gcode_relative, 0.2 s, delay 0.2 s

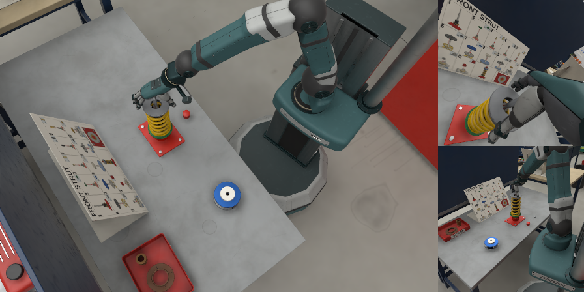R 448 -374 247, 0 0 -100, 70 -72 0, 96, tips 16 -13 123, 21 106 124, 4 107 125. Base. Camera 825 138 1372, -33 -21 -92, -64 77 6

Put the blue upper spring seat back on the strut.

G91 G1 X0.0 Y0.0 Z15.3
